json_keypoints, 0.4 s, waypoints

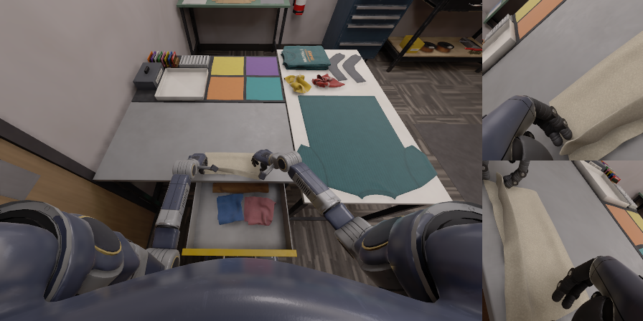R 484 -88 800, 3 2 -100, 78 63 4, 21, tips 15 29 124, 24 65 125, 6 65 125, -10 40 66, -22 39 60. L 483 189 784, 0 0 -100, -100 1 0, 28, tips 15 -25 124, 24 -68 125, 6 -68 125, -10 -40 66, -21 -39 59. Base. Head 0 60. Camera 100 0 1531, 50 0 -87, 0 -100 0
{"right": {"points": [480.3, -90.1, 920.3, 467.6, -100.5, 799.6, 499.7, -74.6, 801.1], "thumb": [15.3, 28.7, 124.3], "index": [23.8, 65.2, 125.5], "middle": [6.2, 64.9, 125.2], "ring": [-9.7, 40.4, 66.2], "little": [-21.6, 38.9, 59.8]}, "left": {"points": [482.9, 189.2, 903.6, 458.8, 189.4, 783.7, 506.3, 188.8, 783.5], "thumb": [15.1, -25.5, 124.1], "index": [23.5, -68.0, 125.4], "middle": [6.3, -68.0, 125.1], "ring": [-9.7, -39.9, 65.9], "little": [-21.1, -39.4, 59.5]}, "base": [0.0, 0.0, 0.000], "head": [0.002, 1.048]}

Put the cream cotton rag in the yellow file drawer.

{"right": {"points": [491.2, -83.6, 943.2, 476.6, -97.5, 823.1, 506.0, -68.5, 823.3], "thumb": [15.2, 28.9, 124.3], "index": [23.8, 65.1, 125.5], "middle": [6.0, 64.8, 125.3], "ring": [-9.8, 40.5, 65.9], "little": [-21.0, 39.1, 59.0]}, "left": {"points": [484.0, 187.6, 905.3, 460.7, 187.6, 785.2, 508.2, 187.5, 785.4], "thumb": [15.3, -25.6, 124.2], "index": [23.9, -68.1, 125.3], "middle": [6.3, -67.9, 125.0], "ring": [-9.8, -39.9, 65.8], "little": [-20.8, -39.5, 59.5]}, "head": [0.004, 1.047]}
